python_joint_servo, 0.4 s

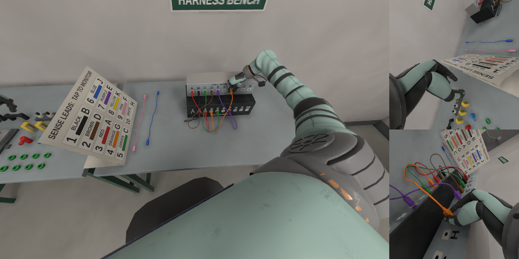R joints 27 62 -11 68 121 -88 -53, 494 -471 151, 18 -9 -98, 42 91 0, 4, tips 15 27 105, 14 50 107, 6 38 53. L joints 66 87 -51 105 112 -69 6, 501 325 352, 17 18 -97, -72 70 0, 15, tips 13 -20 104, 13 -59 105, 5 -36 62. Torso joints 359. Base. Head -26 55. Camera 72 -32 627, 49 -25 -83, -44 -90 1
right.servo_j([0.476, 1.087, -0.194, 1.192, 2.105, -1.530, -0.925])
right.gripper.move(0.004)
right.move_thumb(0.015, 0.027, 0.105)
right.move_index(0.014, 0.050, 0.107)
right.move_middle(0.006, 0.038, 0.053)
left.servo_j([1.157, 1.524, -0.889, 1.837, 1.958, -1.196, 0.113])
left.gripper.move(0.015)
left.move_thumb(0.013, -0.020, 0.104)
left.move_index(0.013, -0.059, 0.105)
left.move_middle(0.005, -0.036, 0.062)
torso.move(0.359)
base.move(0.000, 0.000, 0.000)
head.move(-0.458, 0.960)

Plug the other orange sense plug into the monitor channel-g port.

right.servo_j([0.451, 1.157, -0.173, 1.294, 2.153, -1.548, -0.842])
right.gripper.move(0.018)
right.move_thumb(0.014, 0.018, 0.104)
right.move_index(0.013, 0.062, 0.105)
right.move_middle(0.006, 0.036, 0.057)
left.servo_j([1.156, 1.530, -0.887, 1.844, 1.959, -1.194, 0.115])
left.move_thumb(0.013, -0.019, 0.105)
left.move_index(0.013, -0.058, 0.105)
left.move_middle(0.005, -0.037, 0.062)
